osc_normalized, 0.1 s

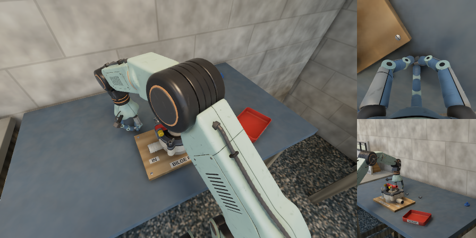R 541 167 16, -5 -10 -99, 87 49 -10, 11, tips 0 -14 147, 10 6 146, -12 7 146. Base. Camera 54 177 546, 62 -28 -73, -41 -91 0

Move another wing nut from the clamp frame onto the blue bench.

[0.000, 0.000, 0.000, 0.000, 0.000, 0.000, 0.82, 0.000, -0.020, 0.000, 0.020, 0.007, 0.000, -0.019, 0.006, 0.000, 0.000, 0.000, 0.000]
